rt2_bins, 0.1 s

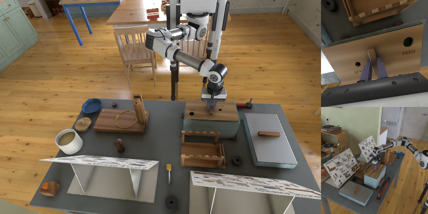R 720 83 164, -3 1 -100, 0 -100 -1, 15. Base. Camera 1344 -46 848, -66 -14 -74, -13 99 -8

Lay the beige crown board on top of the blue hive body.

0 128 128 126 127 126 128 252 128 128 128
